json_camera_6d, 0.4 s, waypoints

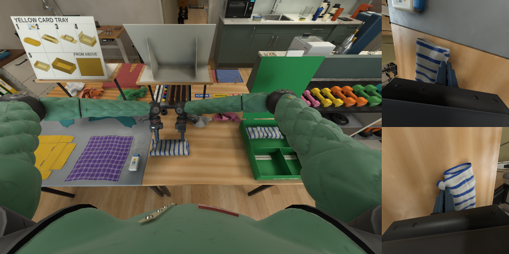R -55 81 857, 0 92 39, 0 39 -92, 2. L -227 80 858, 0 92 39, 0 -39 92, 2. Base. Head 0 52. Camera 763, 0 -61 -79
{"right": {"position": [-0.055, 0.081, 0.857], "rotation": [1.000, 0.002, 0.000, -0.001, 0.389, -0.921], "gripper": 0.002}, "left": {"position": [-0.227, 0.080, 0.858], "rotation": [-1.000, -0.002, 0.001, 0.002, -0.388, 0.922], "gripper": 0.002}, "base": [0.000, 0.000, 0.000], "head": [0.002, 0.906]}

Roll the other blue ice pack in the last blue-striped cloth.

{"right": {"position": [-0.055, 0.091, 0.861], "rotation": [1.000, 0.002, 0.000, -0.001, 0.388, -0.921], "gripper": 0.005}, "left": {"position": [-0.227, 0.091, 0.862], "rotation": [-1.000, -0.001, 0.003, 0.003, -0.386, 0.922], "gripper": 0.005}, "base": [0.000, 0.000, 0.000], "head": [0.000, 0.905]}
